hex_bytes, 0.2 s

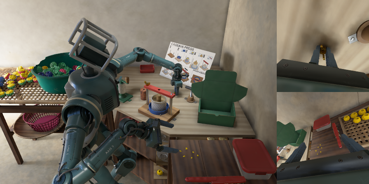R 116 694 731, 86 48 18, 4 28 -96, 110. L 252 972 1512, 0 100 0, 18 0 -98, 18. Base. Camera 986, -2 53 85, 100 4 0

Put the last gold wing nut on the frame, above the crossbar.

8008008008008008000007DF8436F28017FF898FFF800800800
